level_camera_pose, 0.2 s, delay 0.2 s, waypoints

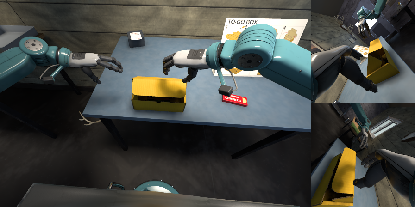R 73 294 337, -15 92 36, -89 -28 34, 55, tips 15 12 125, 21 82 125, 4 81 125. L -193 342 390, 47 87 15, -87 48 -10, 96, tips 15 12 123, 21 -106 124, 4 -106 125. Base. Head 4 54. Camera 1323, 0 81 59, 100 0 0
R518573334485592536411472534055t500500500i500500500m500500500 L452586348547587515413548490096t500500500i500500500m500500500 B500500500 E500500

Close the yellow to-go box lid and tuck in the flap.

R511571337488596525424475560055i500501500 L447591355553585500421550464096t500499500 E501500
